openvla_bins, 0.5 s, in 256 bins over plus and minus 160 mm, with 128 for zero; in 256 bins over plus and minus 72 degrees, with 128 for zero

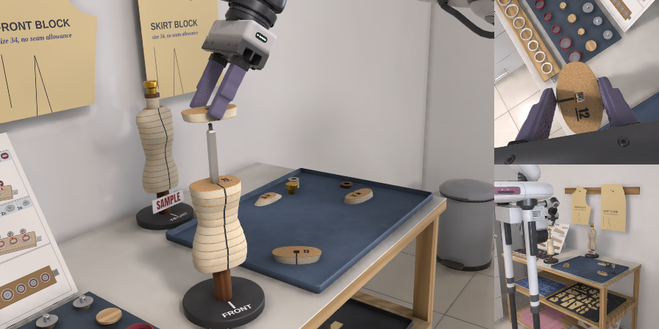R -54 -82 708, -43 90 1, -49 -24 84, 51. Base. Camera 1213, -5 -95 -30

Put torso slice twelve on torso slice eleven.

129 150 132 128 129 128 109 128 128 128
